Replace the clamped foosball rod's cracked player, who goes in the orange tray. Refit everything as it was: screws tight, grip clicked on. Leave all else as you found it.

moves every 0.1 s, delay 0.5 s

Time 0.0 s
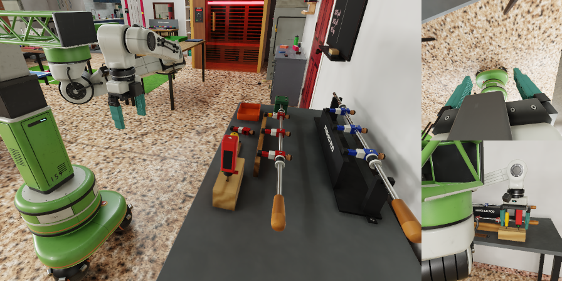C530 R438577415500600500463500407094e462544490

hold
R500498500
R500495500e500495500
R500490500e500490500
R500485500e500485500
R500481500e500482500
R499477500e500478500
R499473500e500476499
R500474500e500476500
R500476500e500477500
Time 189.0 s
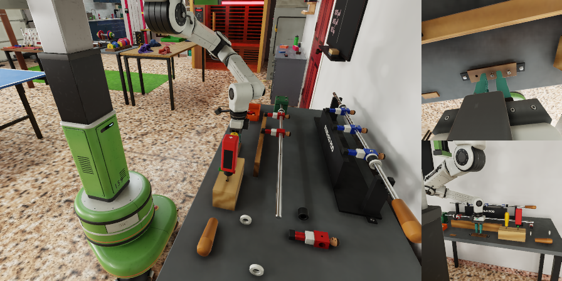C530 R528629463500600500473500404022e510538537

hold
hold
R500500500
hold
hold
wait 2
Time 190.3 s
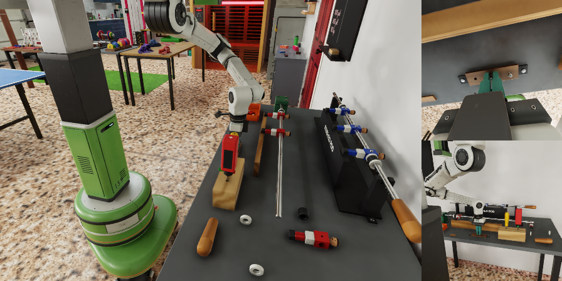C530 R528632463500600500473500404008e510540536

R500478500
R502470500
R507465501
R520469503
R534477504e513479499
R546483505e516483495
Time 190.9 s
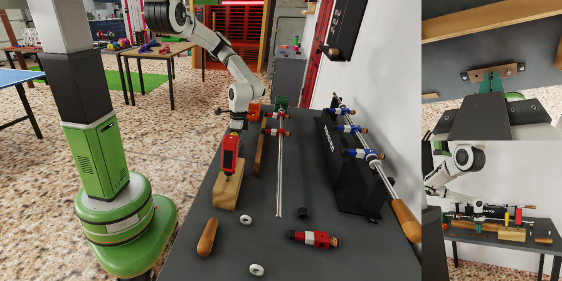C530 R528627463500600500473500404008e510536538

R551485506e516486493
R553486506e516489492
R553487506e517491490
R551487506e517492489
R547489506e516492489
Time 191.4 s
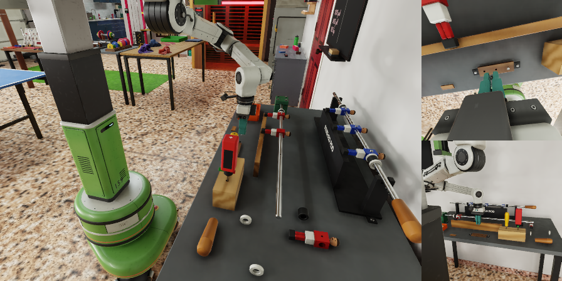C530 R536613464500600500473500404008e513528539

R538497505
R528506504
R515511502
R505511500
R500507500
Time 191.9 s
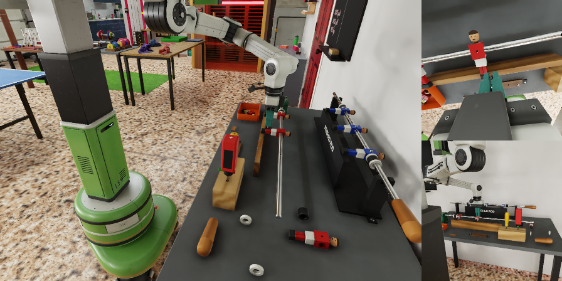C530 R564605467499600500473500404008e522522534

hold
hold
hold
R500502500
R500504500
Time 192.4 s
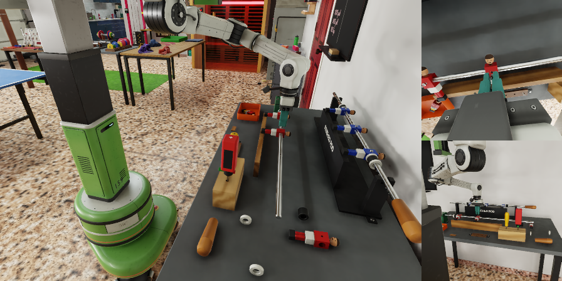C530 R576608469500600500473500404008e527524529

R499506500
R499507500
R500506500
R500505500
hold
hold
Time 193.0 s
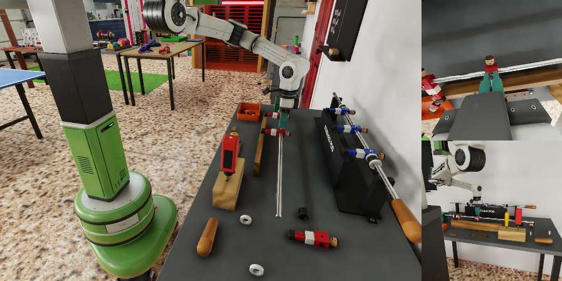C530 R576610469500600500473500404008e527525529

hold
hold
R500501500
R500502500500500500512
hold
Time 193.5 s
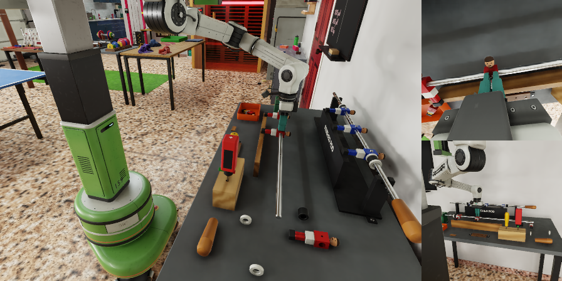C530 R576612469500600500473500404008e527526528

hold
hold
hold
hold
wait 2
R500494499500500500530
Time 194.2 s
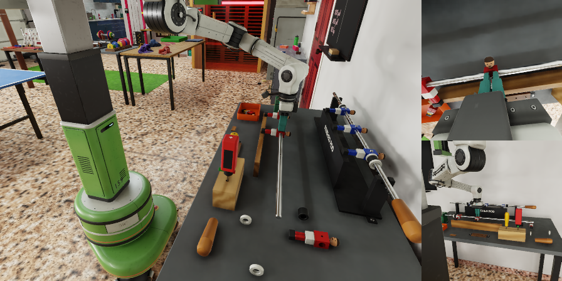C530 R576613469500600500473500404012e526527528

R499489497
R498486488e506491497
R497487477e511492492
R497494463499500499500e518499482
R496501453
R495505446500500499500
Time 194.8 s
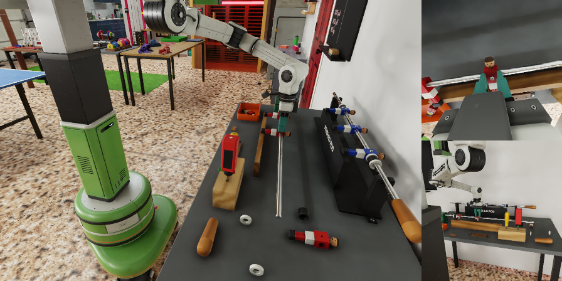C530 R576612469500600500473500404029e527526528

R494505444500500499500
R495505444e524508461
R495505444499500499500e522507459
R495506444e520508457
R494506445500500498500e517509456
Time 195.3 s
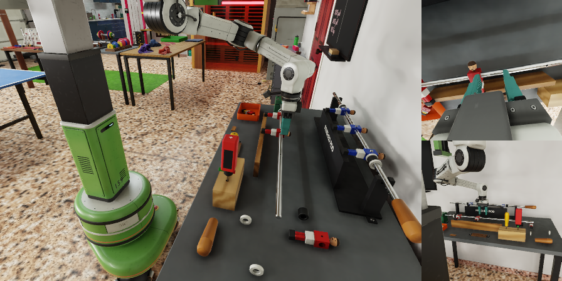C530 R575608451501600500473500404050e536526518

R494505445e515509453
R494504444499500499500e513507452
R495505444499500499500e510506451
R495506444e507506449
R495505444499500498500e504506448
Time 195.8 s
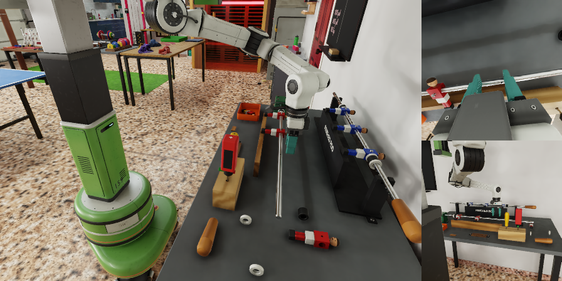C530 R572611424502600499473500404050e546530500

R495505445e501505448
R494505445e498504447
R494505445500500499500e495502445
R495505445500500498500
R496505448499500498500
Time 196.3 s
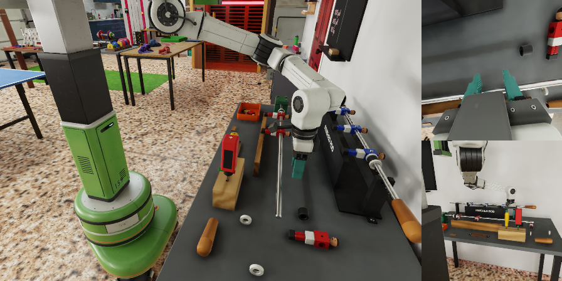C530 R569615391504600499473500404050e552534468

R496511458
R497515469
R498516483
R500513494
R501507500
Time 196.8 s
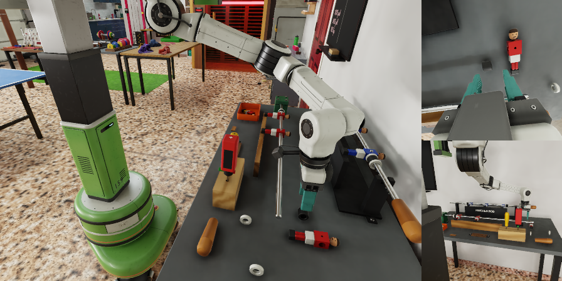C530 R566617365506600499473501404050e550536444

R500502500
hold
hold
R500504500
R500509500
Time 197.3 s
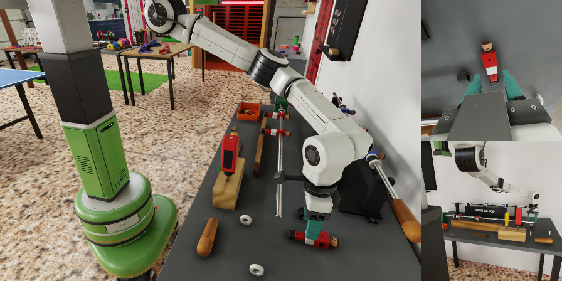C530 R565624351507600498473500404050e543540428

R500516500
R500519500
R499517500
R500512500e496502497
R500506501
hold
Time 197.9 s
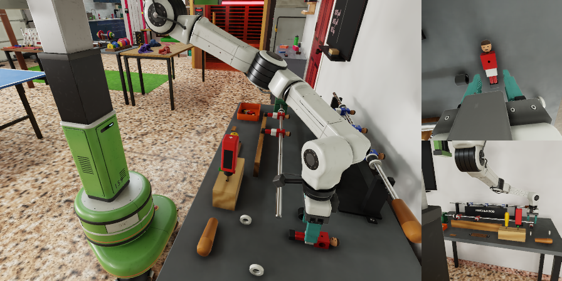C530 R565627351507600498473500404050e543541428

hold
R500500500500501499470
hold
R500499500500500500500
R500499500
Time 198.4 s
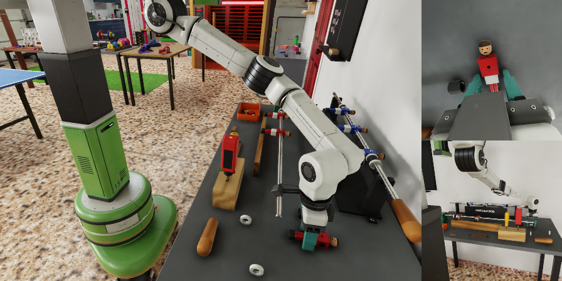C530 R565634351507600498473500404050e540544426

hold
hold
hold
hold
R500500500500500500493
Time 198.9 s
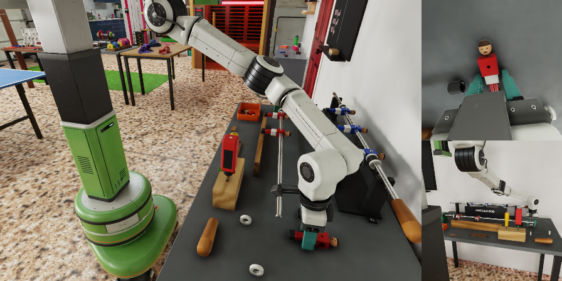C530 R565634351508600498472500404041e540544426

R500500500500500500504
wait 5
R499495499
R498490497
R493486490500500502500
R486485481501500504500
R478485471502500505500
R472485467502500506500
R467485475502500507500
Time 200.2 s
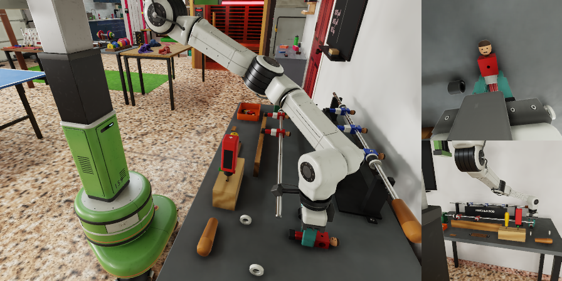C530 R565634351507600498472500404026e540544426

R465485488502500508500
R465485508502500508500e510498513
R465485523502500508500e518500529
R471487530502500507500
R476490527502500505500
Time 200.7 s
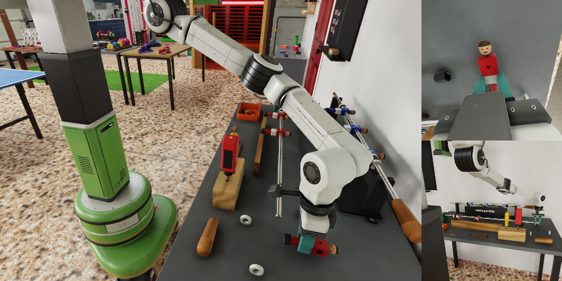C530 R556626339500600500472500404026e536541415

R484494519501500504500
R490496512
R495498506
hold
hold
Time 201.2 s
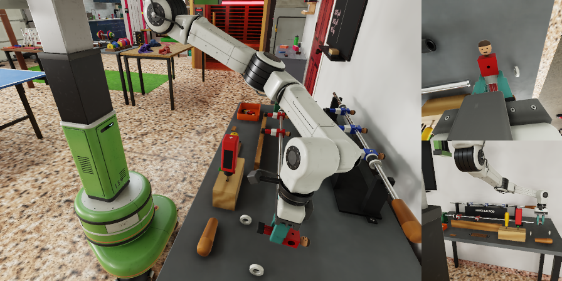C530 R538619344487599503472500404026e540540422

hold
R501500503
R502500506
R503500508
R502500507501500501500
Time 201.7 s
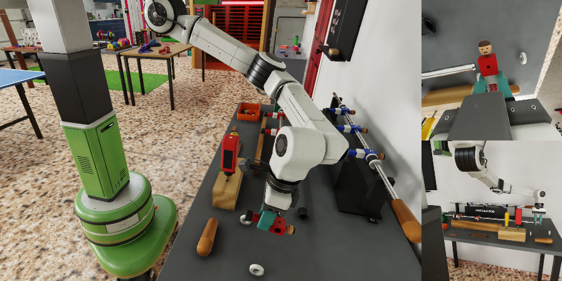C530 R533617350484599504472500404026e542542428

R502500506
R502499505
R501499504
hold
hold
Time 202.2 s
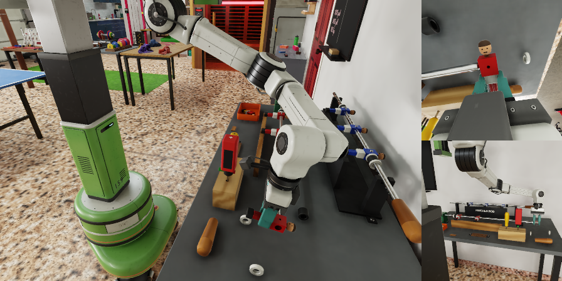C530 R534617352484599504472500404026e543542430

hold
R501500504
R502500509
R504500515e506498515
R505499519
R508499526
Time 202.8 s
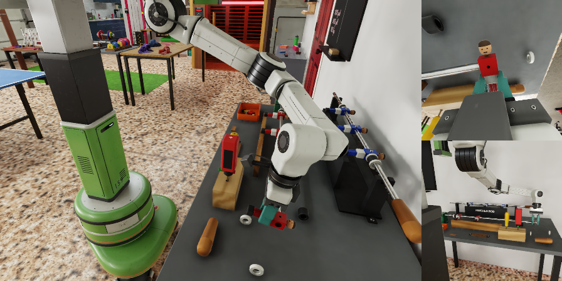C530 R535617354483598505472500404026e544543432

R509500535500500500500
R512500544e509500544
R514499549e508498549
R515499552e504498551
R515500553e501498551
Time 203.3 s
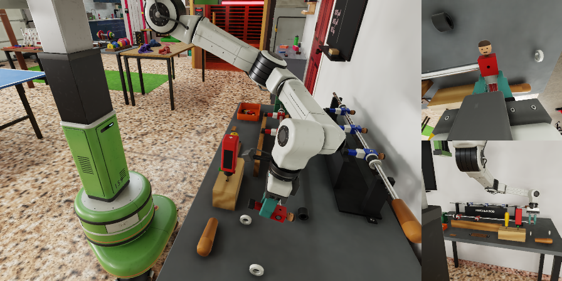C530 R537617361483598505472500404026e546542438

R514500553500500499500e498497551
R514500553500500497500e496495551
R515501553499500495500e492495552
R515502551499500493500e490493551
R512502545498500493500e488493545
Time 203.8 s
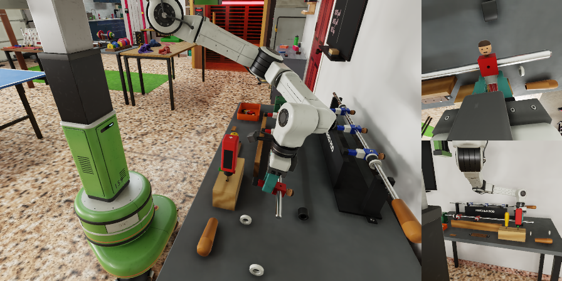C530 R544617386483598504473500404026e549543461

R510502537498500494500e488494537
R508501529499500494500e490494529
R507501523499500495500e491495523
R505501516
R503500510500500499517
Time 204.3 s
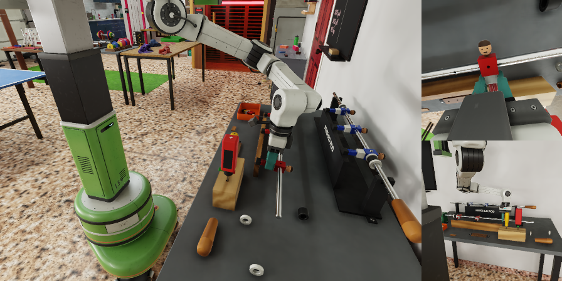C530 R552618415493600502473500404026e545539494

R501500505
hold
hold
hold
hold
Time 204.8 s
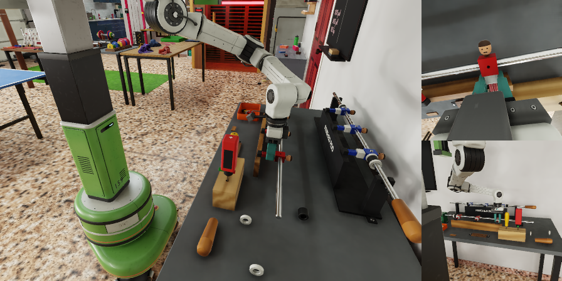C530 R555618426499600500473500404026e541538504

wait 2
R500495500
R499490500
R497482503
R493477506500500500479
R485479513
R476487520e489491523
